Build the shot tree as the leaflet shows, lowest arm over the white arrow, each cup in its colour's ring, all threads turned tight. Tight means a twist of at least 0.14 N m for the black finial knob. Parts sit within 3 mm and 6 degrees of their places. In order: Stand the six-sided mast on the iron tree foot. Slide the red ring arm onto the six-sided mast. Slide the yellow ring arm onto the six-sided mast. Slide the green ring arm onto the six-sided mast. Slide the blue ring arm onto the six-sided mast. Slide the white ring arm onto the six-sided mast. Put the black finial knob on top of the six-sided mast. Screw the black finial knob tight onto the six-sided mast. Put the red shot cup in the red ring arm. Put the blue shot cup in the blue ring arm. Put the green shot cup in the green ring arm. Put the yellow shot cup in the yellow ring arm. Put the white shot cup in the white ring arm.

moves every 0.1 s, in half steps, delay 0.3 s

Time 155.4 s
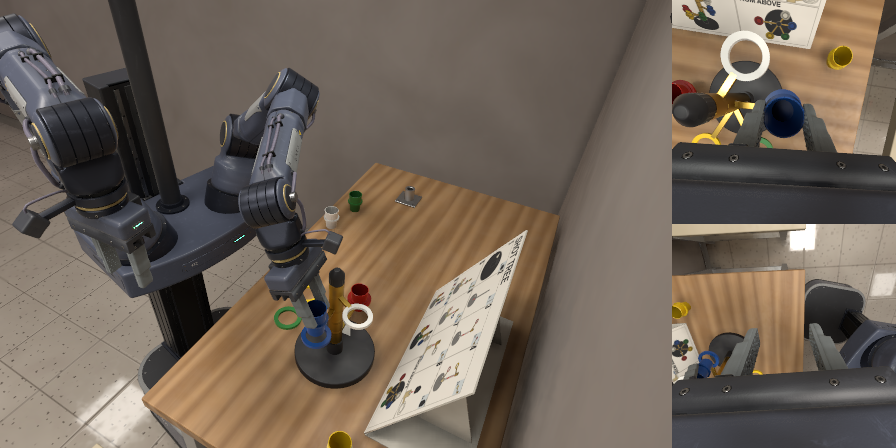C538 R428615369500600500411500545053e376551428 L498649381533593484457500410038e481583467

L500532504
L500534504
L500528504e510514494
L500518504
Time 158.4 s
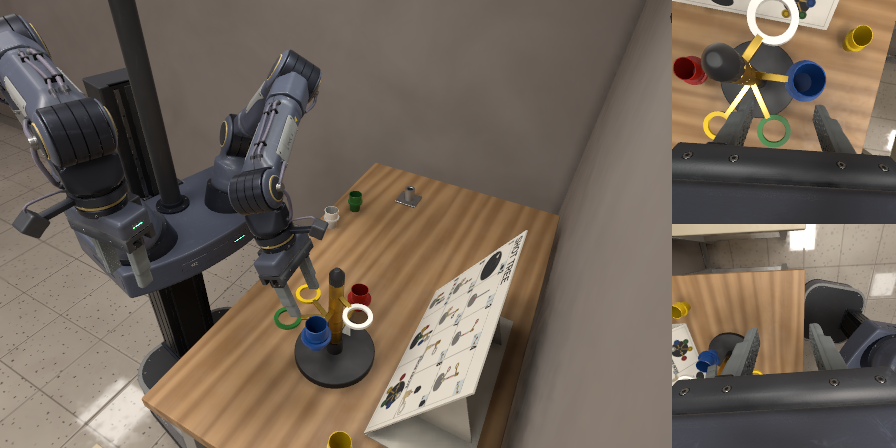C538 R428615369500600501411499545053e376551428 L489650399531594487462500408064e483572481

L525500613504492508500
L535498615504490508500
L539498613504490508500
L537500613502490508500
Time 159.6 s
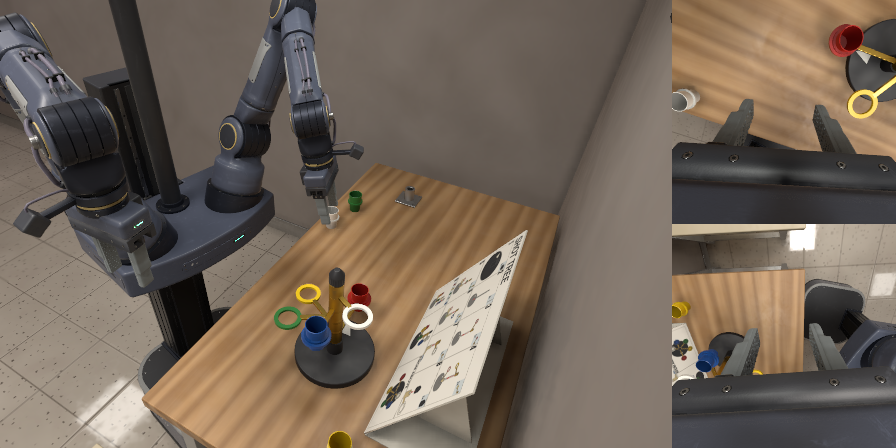C538 R428615370500600500411499545053e377551428 L504650465518598496479500402064e474556536

L533508609502490508500
L529518603502492506500
L527536601502492506500
L521552597502492508500
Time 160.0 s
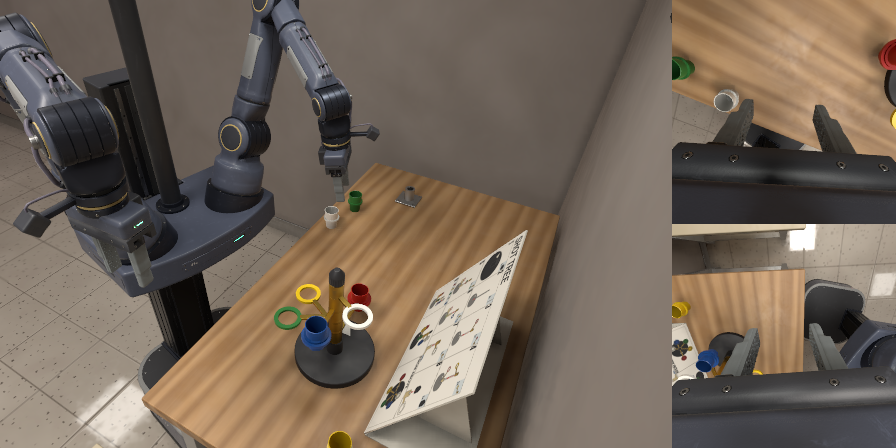C538 R428614370500600500411499545053e377551428 L512651488513599498486499401064e463554545

L517564594502490508500
L515570590502490506500
L513570588502492506500
L513570588500492506500
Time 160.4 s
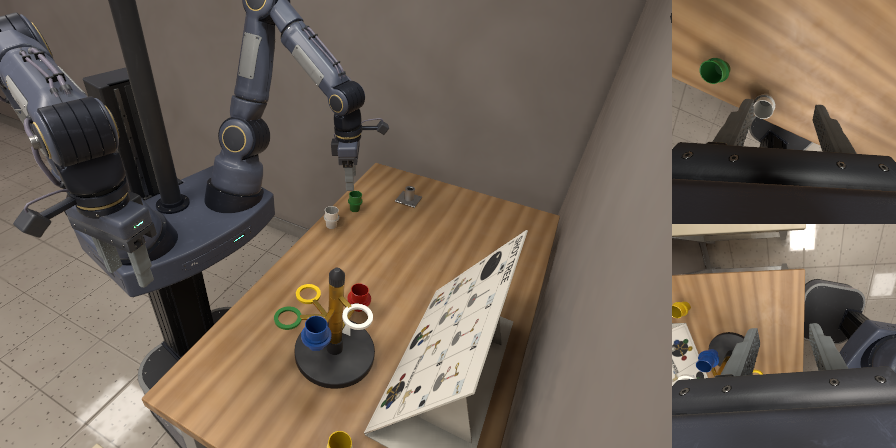C538 R428614370500600500411499545053e377551428 L517659508507600499492500400064e462554545

L512566584500492506500
L510554570502492506500
L508540554502494504500
L505524532
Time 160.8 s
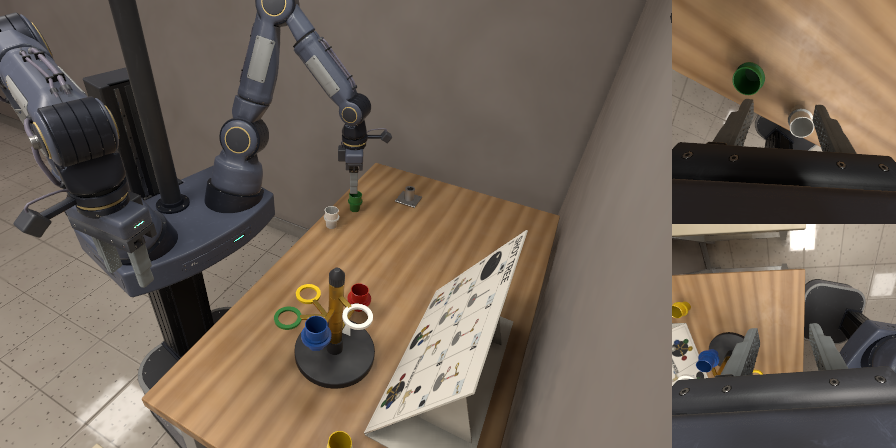C538 R428614370500600500411499545053e377551428 L520674526503600499498499400064e472556544

hold
hold
hold
hold
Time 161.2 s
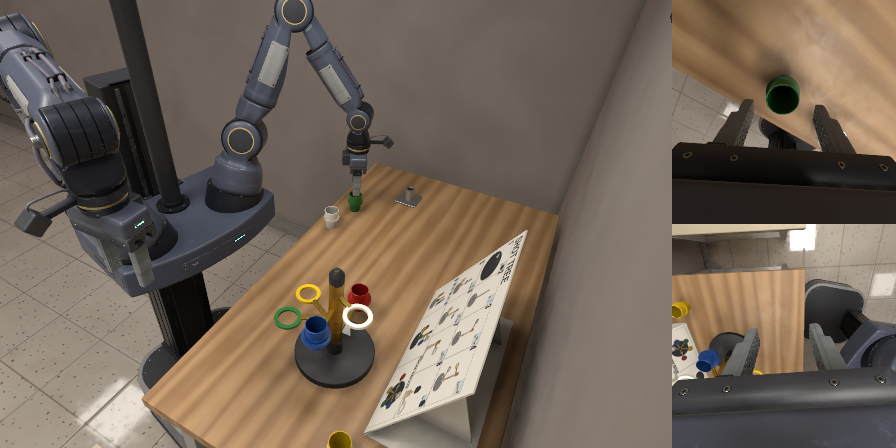C538 R428614370500600500411499545053e377551428 L521682536500600500501500400064e478559544

hold
hold
L496498498
hold
L498498500
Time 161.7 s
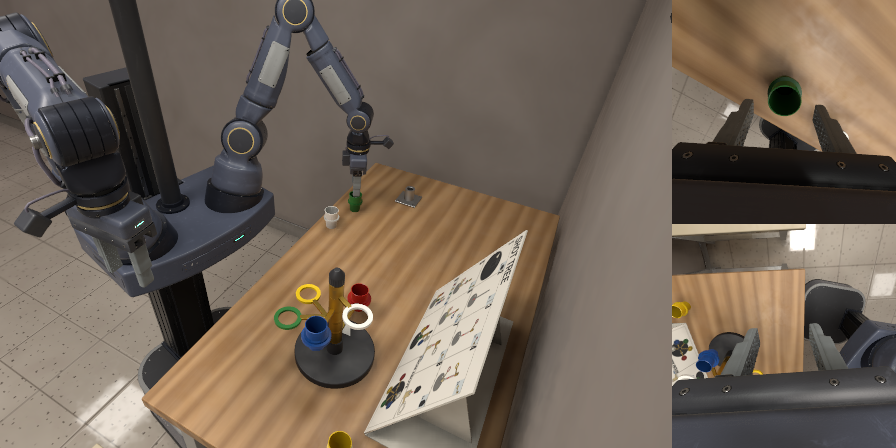C538 R428614370500600500411499545053e377551428 L521682535500600500501500400064e477559544

hold
L498502502
L500512502
L500526502e524514505
L500538500
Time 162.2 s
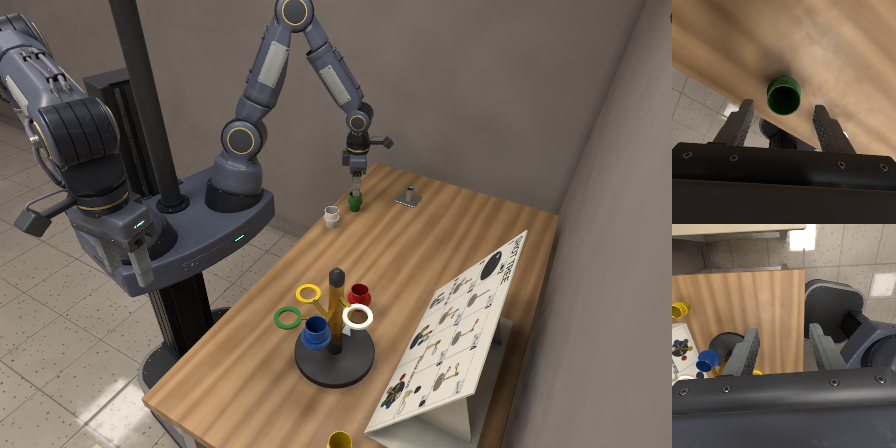C538 R428614370500600500411499545053e377551428 L521682535500600500501500400064e477559544

L500544500
L498536500
L498522502
L498510502
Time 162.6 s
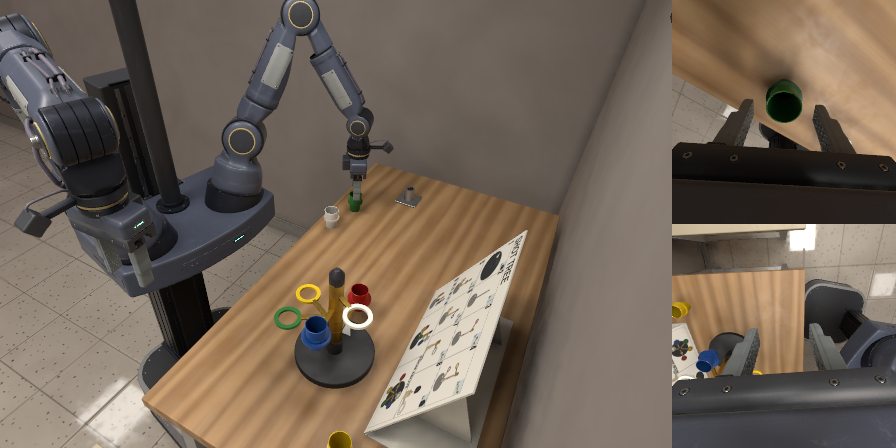C538 R428614370500600500411499545053e377551428 L522689535500600500501500400064e484563544

hold
L498498500
L498498500498500500492
L498498500
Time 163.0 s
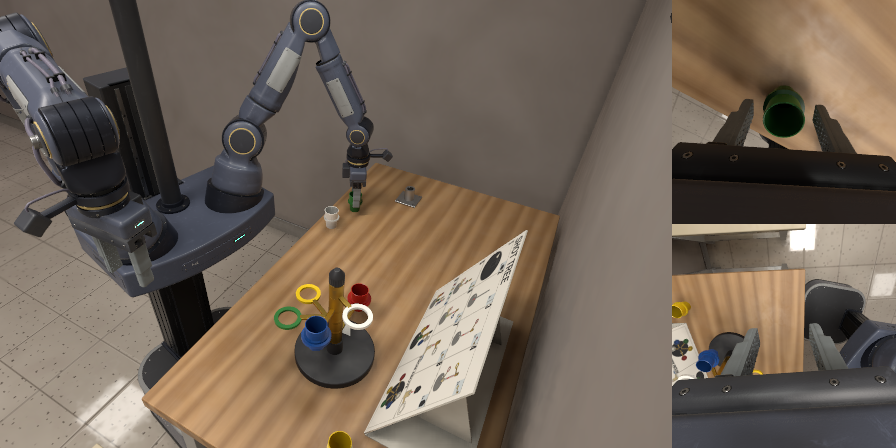C538 R428614370500600500411500545053e377551428 L522692535500600500501500400064e487564544

hold
hold
hold
L498498500500500500492
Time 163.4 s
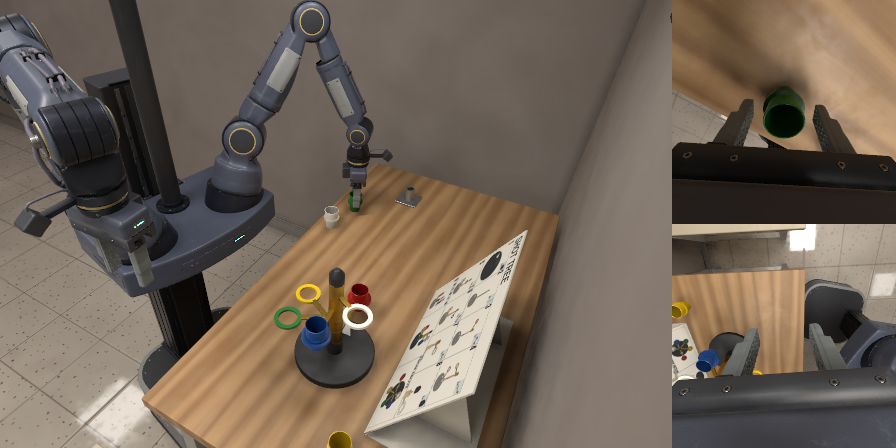C538 R428614370500600500411499545053e377551428 L522692535500600500501500400064e487564544

hold
L498498500500500500492
hold
L498498502500500500492
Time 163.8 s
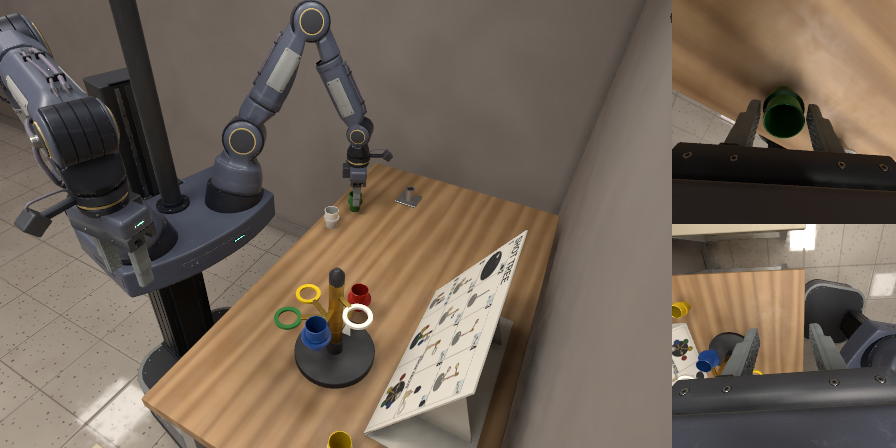C538 R428614370500600500411499545053e377551428 L522692535500600500501500400048e487564544

hold
hold
L498498500
L498490500500500500492
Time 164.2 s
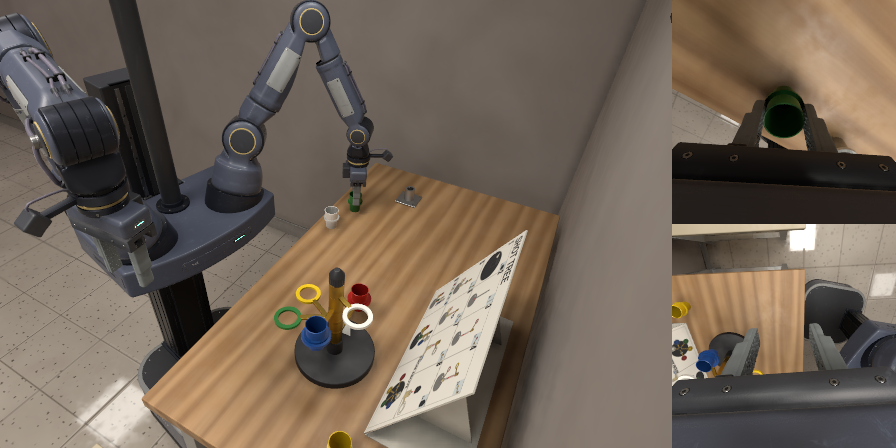C538 R428614370500600500411499545053e377551428 L522692535500600500501500400039e487564544

L498478500
L498462500
L498454500
L498458500
L498470500
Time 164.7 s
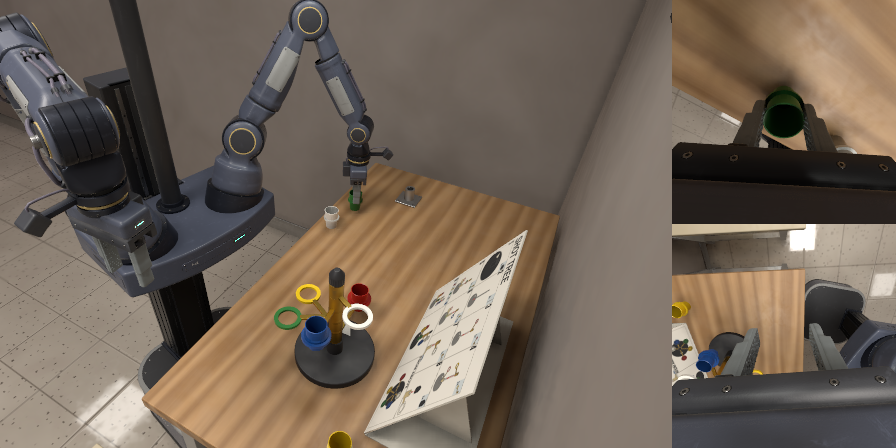C538 R428614370500600500411499545053e377551428 L522689535499600500502500400039e483562544

L498484500
hold
hold
hold
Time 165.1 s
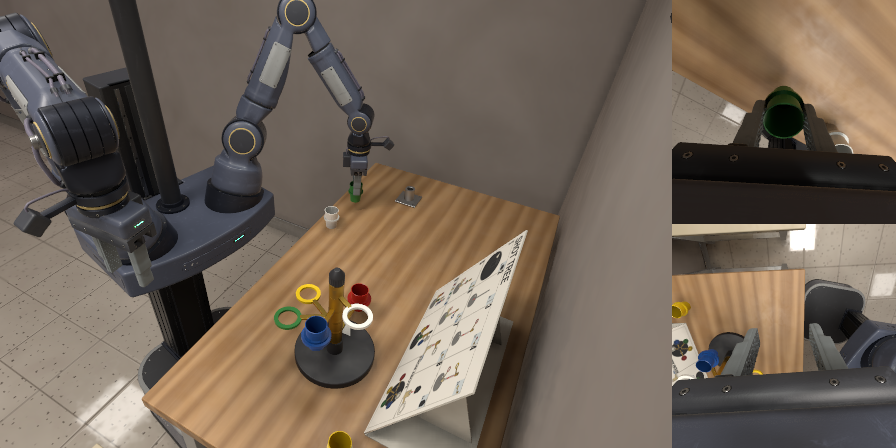C538 R428614370500600500411499545053e377551428 L522682535500600500501500400039e478559545

hold
hold
L498500502
hold
L498498502
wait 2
L494490486
L487480468
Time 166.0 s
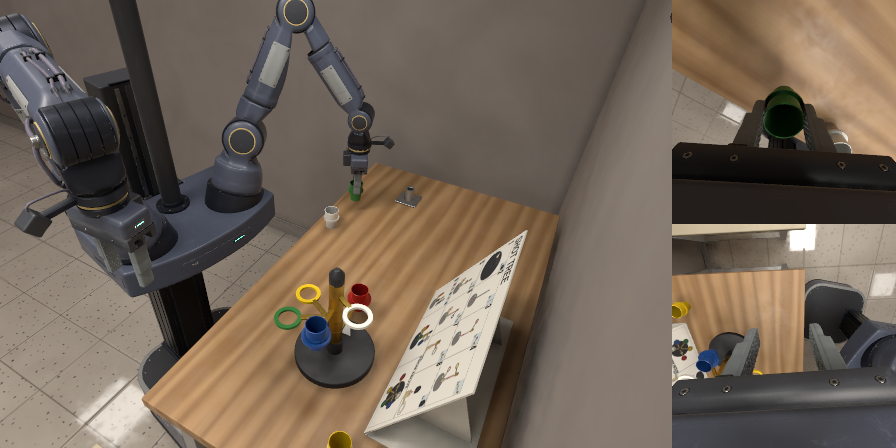C538 R428614370500600500411499545053e377551428 L522682535500600500501500400039e478559545

L480466445500502498500
L476456425500504498500
L471448413500504500500
L469446407500504502500
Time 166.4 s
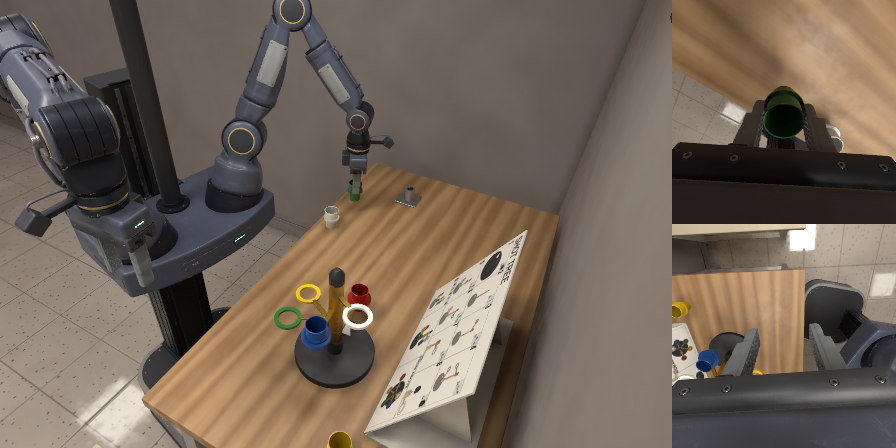C538 R428614370500600500411499545053e377551428 L520678529500600500501500400039e474558544

L469444405500504502500
L469444407500504500500
L467448401498504500500
L467458399498504500500
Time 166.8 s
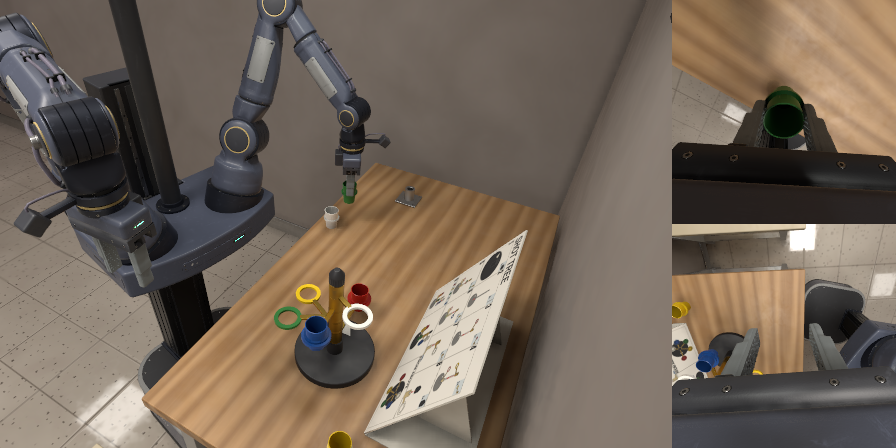C538 R428615370500600500411499545053e377551428 L515667511500600501498501400039e468555543

L467474399498504502500
L467486397500506500500
L465494391
L465496391498504500500
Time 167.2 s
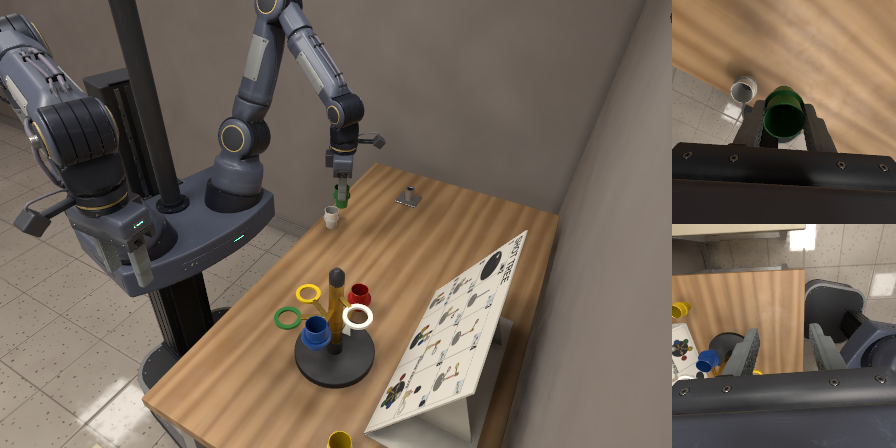C538 R428614370500600500411500545053e377551428 L508659490500600500495500400039e470555541

L465498393498504500500
L465500391498506500500
L465500389
L465500389498504500500e538526417
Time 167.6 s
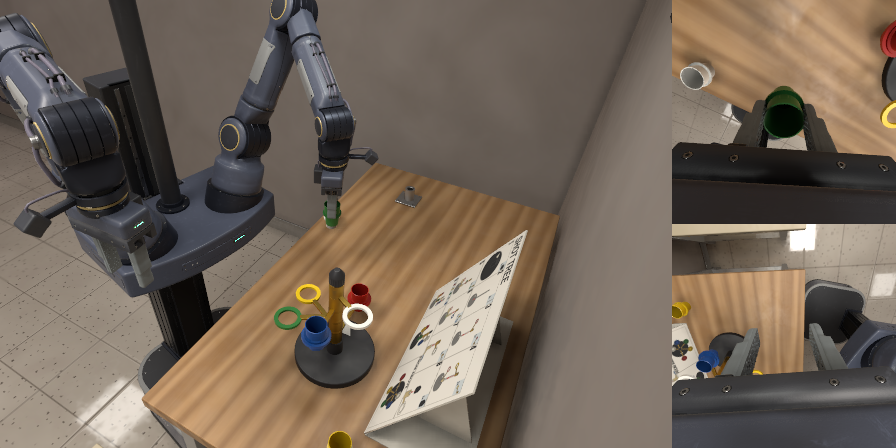C538 R428614370500600500411500545053e377551428 L501658464500600501492500400039e480558530

L465498393498504500500e532530415
L465498395500506500500
L465498391
L465500393498504500500
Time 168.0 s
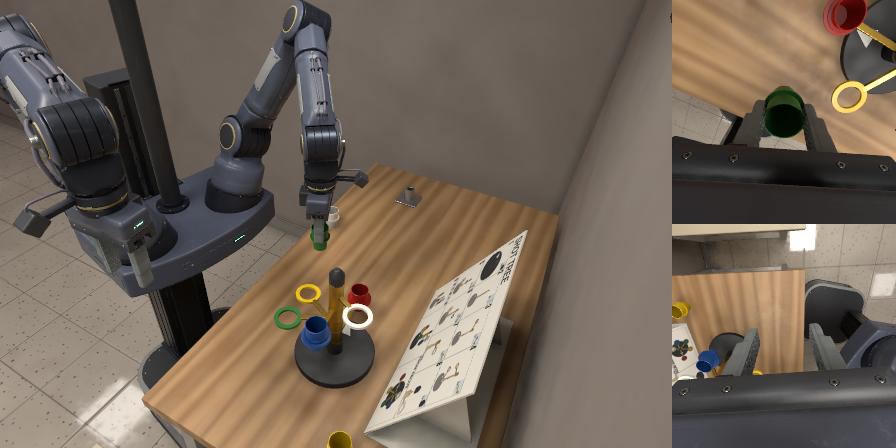C538 R428615369500600500411500545053e376551428 L495658444500600500489500401039e488563513

L465500391498504500500
L465500391498504500500
L467500395498504500500
L469498405498504500500
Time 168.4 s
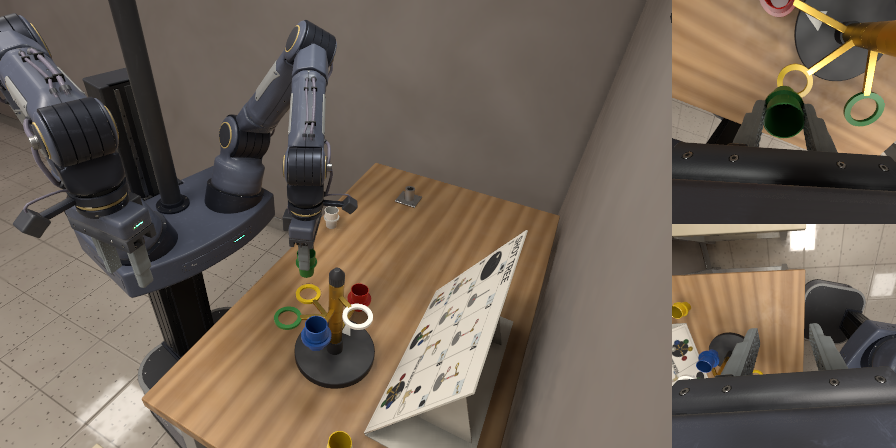C538 R428615369500600500411500545053e376551428 L488658421499600501486500401039e489569493

L478498429
L485498450498502498500
L493500478
hold
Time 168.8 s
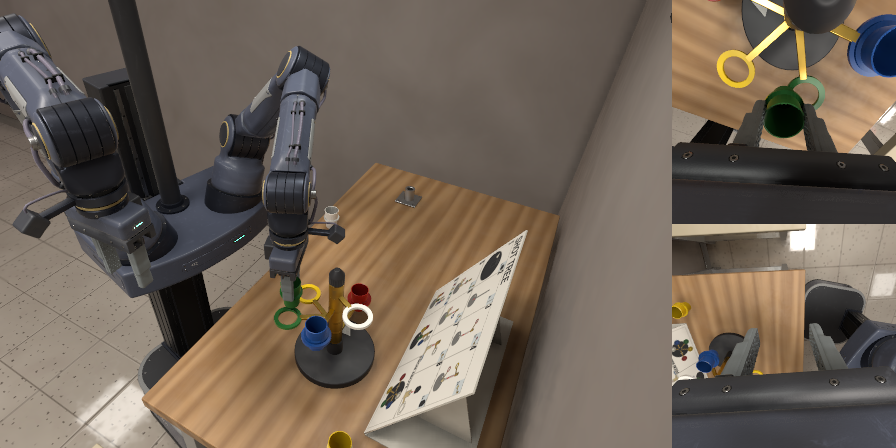C538 R428615369500600500411500545053e376551428 L483658402499600500483500401039e485577477

L500498502500500500500
hold
hold
hold
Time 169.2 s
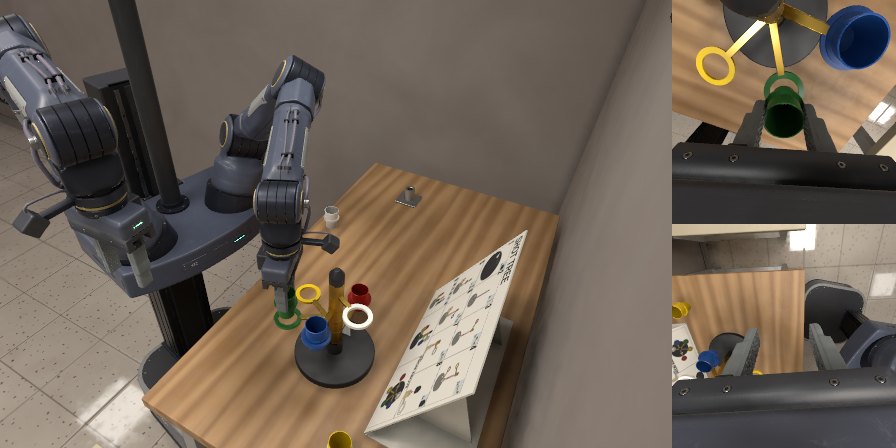C538 R428615369500600500411500545053e376551428 L482658398500600500483500402039e484579474

hold
L502498504
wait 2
L500498504
hold
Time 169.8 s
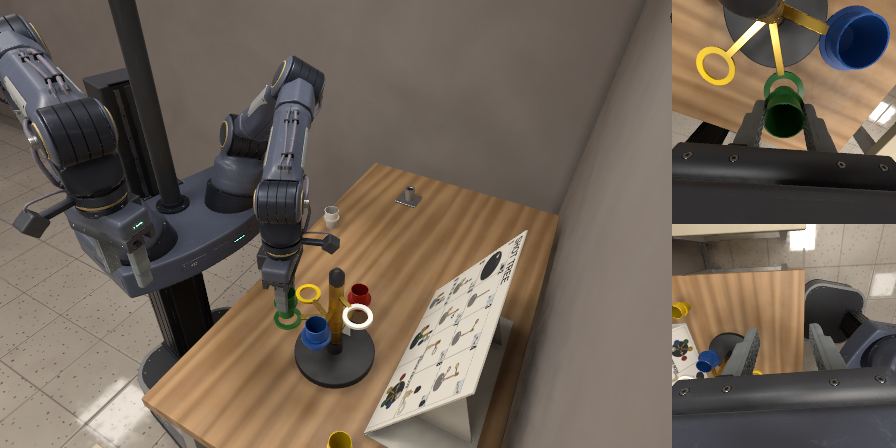C538 R428615369500600500411499545053e376551428 L482658398500600500483500402039e484579474

hold
L500506502
L500516502e510512496
L500526502
L500530502
L500532504
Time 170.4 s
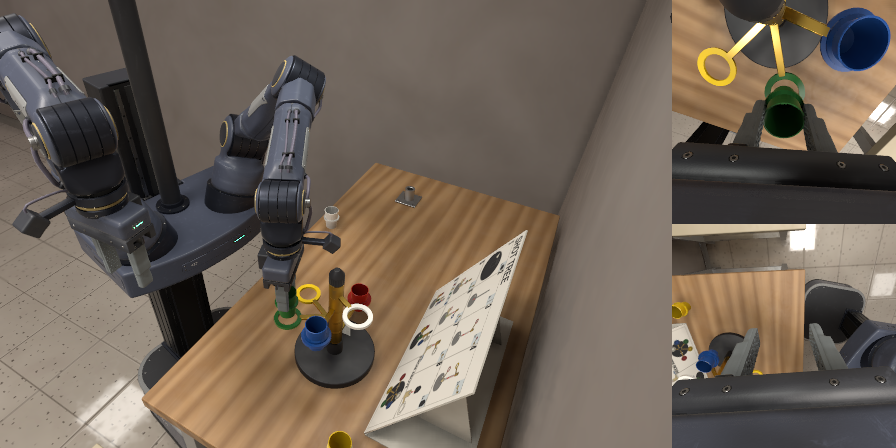C538 R428615369500600500411500545053e376551428 L482659398500600500483500402039e485580474

L500534504
L500524504
L500514502
L500504502
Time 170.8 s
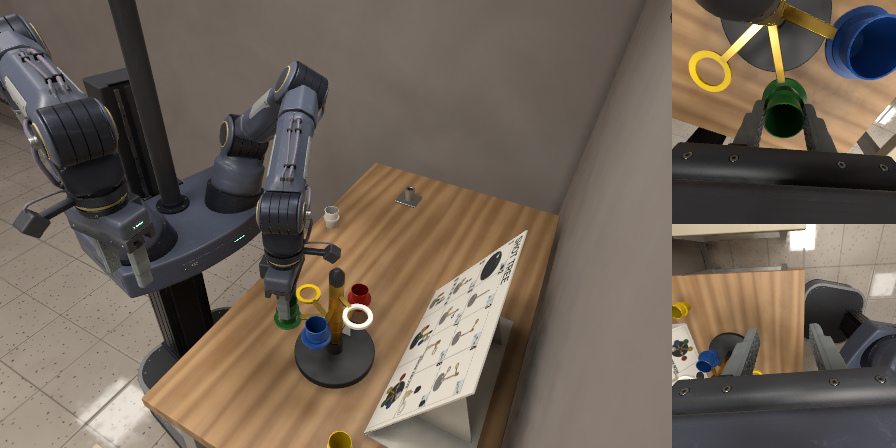C538 R428615369500600500411500545053e376551428 L482666399500600500483500402039e486582472

hold
hold
L498500504500502500525
hold
